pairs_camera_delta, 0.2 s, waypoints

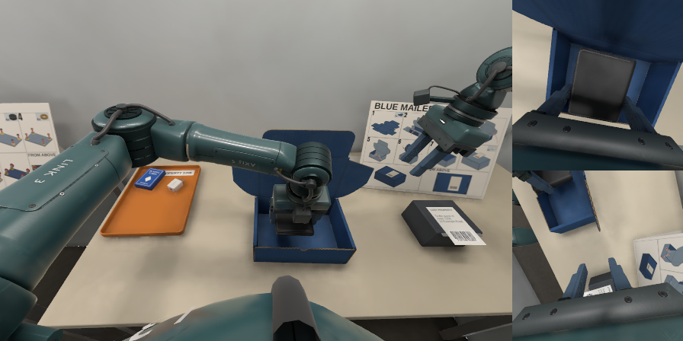R 364 -15 459, -22 70 68, 12 -67 73, 40. L 92 120 490, 0 62 79, 100 2 -2, 90. Base. Camera 533, 0 -74 -67

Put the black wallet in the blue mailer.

L: position x=-1 y=+12 z=+12 rotation rx=+0.3 ry=+0.0 rz=+0.0 grip=-2 | base forward=+0 left=+0 turn_left=+0.0
